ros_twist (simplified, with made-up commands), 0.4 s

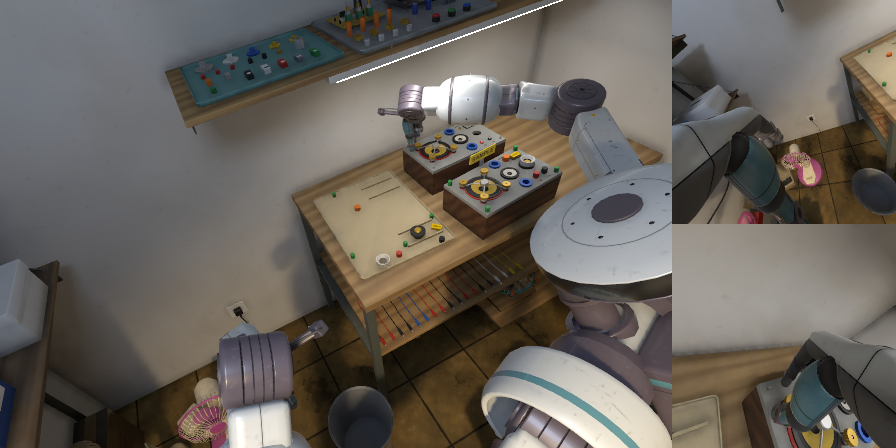R 896 -462 140, 0 0 -100, 44 -90 0, 17, tips 21 31 154, 23 83 155, 9 54 93. L 514 457 292, 0 0 -100, -100 0 0, 119, tips 21 14 152, 30 -130 154, 6 -130 154. Base. Camera 131 503 944, 59 -42 -69, -69 -71 -16

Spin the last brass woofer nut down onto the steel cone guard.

right_twist: {linear: {x: -0.085, y: -0.037, z: -0.002}, angular: {x: 0.00, y: 0.00, z: 0.00}}
right_gripper: {position: 0.015}
right_thumb: {thumb_x: 0.000, thumb_y: 0.000, thumb_z: 0.000}
right_index: {index_x: 0.000, index_y: 0.000, index_z: 0.000}
right_middle: {middle_x: 0.000, middle_y: 0.000, middle_z: 0.000}
left_twist: {linear: {x: 0.000, y: 0.000, z: 0.000}, angular: {x: 0.00, y: 0.00, z: 0.00}}
left_gripper: {position: 0.119}
left_thumb: {thumb_x: 0.000, thumb_y: 0.000, thumb_z: 0.000}
left_index: {index_x: 0.000, index_y: 0.000, index_z: 0.000}
left_middle: {middle_x: 0.000, middle_y: 0.000, middle_z: 0.000}
cmd_vel: {linear: {x: 0.000, y: 0.000}, angular: {z: -0.002}}
